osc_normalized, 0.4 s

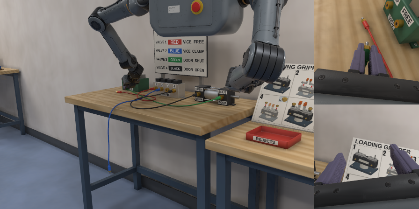R 292 -147 1066, 99 2 17, -4 -93 36, 94. L 349 729 910, 36 76 -54, 90 -43 0, 14. Base. Camera -1043 -644 1230, 76 62 -22, 62 -78 -4

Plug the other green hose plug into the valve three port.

[0.000, 0.000, 0.000, 0.000, 0.000, 0.000, -1.00, -0.016, -0.326, 0.108, -0.002, 0.009, -0.416, 1.00, 0.000, 0.000, 0.000]
